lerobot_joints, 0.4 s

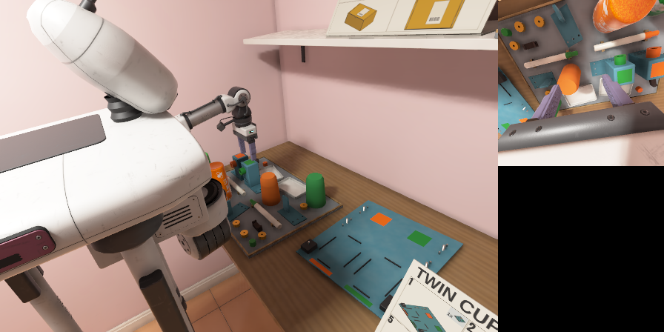R joints -101 105 77 100 -108 -100 -1, 559 368 1028, -1 -1 -100, 0 100 -1, 74. Torso joints 597. Base. Camera 141 -529 1508, 37 80 -48, 86 -48 -15
{"j1.pos": -101.3, "j2.pos": 105.5, "j3.pos": 77.3, "j4.pos": 99.6, "j5.pos": -108.0, "j6.pos": -99.9, "j7.pos": -1.4, "grip.pos": 67, "t1.pos": 597.3, "forward.pos": 0.0, "left.pos": 0.0, "turn_left.pos": 0.0}

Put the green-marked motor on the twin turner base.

{"j1.pos": -92.9, "j2.pos": 101.3, "j3.pos": 84.5, "j4.pos": 80.7, "j5.pos": -100.1, "j6.pos": -97.1, "j7.pos": 11.6, "grip.pos": 67, "t1.pos": 596.8, "forward.pos": -0.2, "left.pos": 0.3, "turn_left.pos": 0.0}
